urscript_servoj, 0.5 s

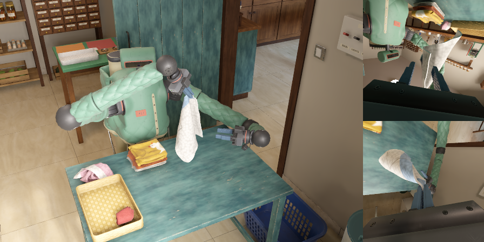R joints 119 34 -76 94 -49 83 -133, 672 5 492, -1 57 -82, -41 75 52, 3. L joints 64 37 -41 92 158 -94 -60, 713 148 252, -68 -73 -2, 73 -68 0, 43. Torso joints 448. Base. Camera 1938 -735 1282, -74 40 -54, 48 88 -1
servoj([2.0774, 0.5944, -1.3333, 1.6368, -0.8610, 1.4550, -2.3227]) # right
rq_move(248) # right
servoj([1.1109, 0.6456, -0.7198, 1.5979, 2.7503, -1.6447, -1.0423]) # left
rq_move(155) # left
set_torso([0.448])
set_base([0.000, 0.000, 0.0000])

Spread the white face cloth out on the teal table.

servoj([2.0788, 0.5931, -1.3323, 1.6357, -0.8603, 1.4559, -2.3232]) # right
rq_move(249) # right
servoj([1.1301, 0.6652, -0.7545, 1.5994, 2.7711, -1.6352, -1.0644]) # left
set_base([0.000, 0.000, -0.0002])
